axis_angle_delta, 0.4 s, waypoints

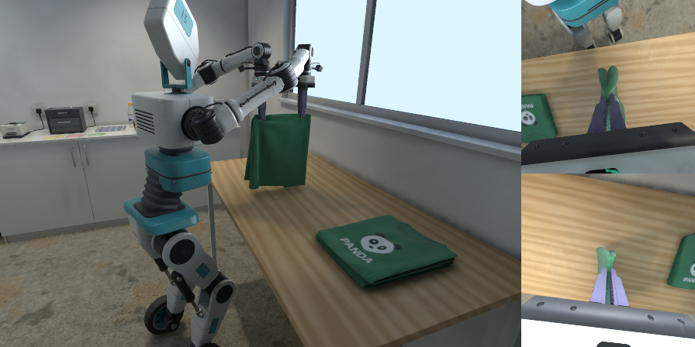R 572 -168 1139, 0 0 -100, -34 -94 0, 8. L 393 -104 1140, 0 0 -100, 35 94 0, 7. Base. Camera -437 -1062 1338, 61 71 -34, 76 -65 0

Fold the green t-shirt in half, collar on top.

right position: -0.1 0.0 0.8; rotation: -0.68 0.29 -0.67 0.1; gripper: 0.8
left position: -0.2 0.1 0.8; rotation: 0.49 0.87 0.00 0.1; gripper: 0.4
base: 0.0 0.0 0.0
